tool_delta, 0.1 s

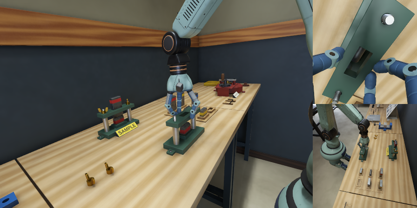R 78 206 546, 3 100 -4, -79 5 61, 37, tips 0 -41 146, 10 17 141, -10 16 141. Base. Camera 1160, -2 28 96, 100 9 0

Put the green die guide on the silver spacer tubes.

R500500500499501500486t500499500i499500500m501500500 B500500500
